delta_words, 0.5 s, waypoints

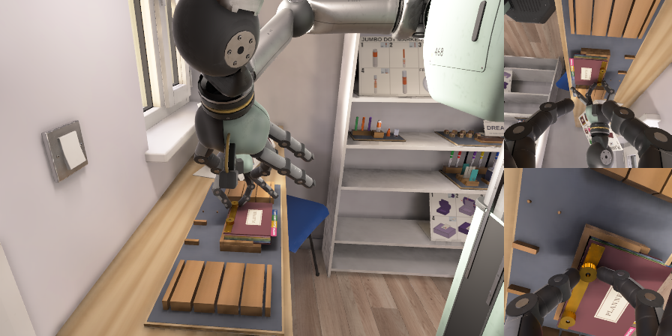R -45 381 693, 0 100 0, 94 0 33, 17, tips 0 -18 145, 23 101 131, 0 17 147, -23 103 129. L -19 183 430, 6 82 57, -100 0 10, 30, tips 0 25 145, 23 -103 129, 0 -23 146, -23 -102 129. Base. Camera 455, 0 38 92, 100 0 0

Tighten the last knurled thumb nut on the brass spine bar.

R right 0 cw 61 close 17t500510495i500493505m500482493r500491507 L right 0 open 1t500500500i500500500m500500500r500500500 B500500500
